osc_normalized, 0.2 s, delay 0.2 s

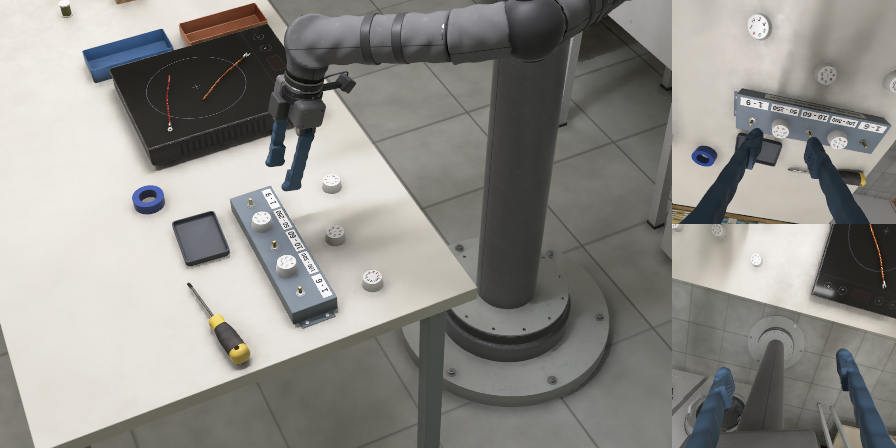R 327 -94 345, 0 0 -100, 11 -99 0, 124. L 658 13 144, 26 -8 -96, 27 96 -1, 52. Camera 1427 1086 1327, -45 -55 -71, -75 66 -4

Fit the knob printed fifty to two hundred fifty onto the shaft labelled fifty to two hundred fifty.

[0.000, 0.000, 0.000, 0.000, 0.000, 0.000, -1.00, -0.078, 0.028, 0.047, 0.000, 0.000, 0.000, 0.16]
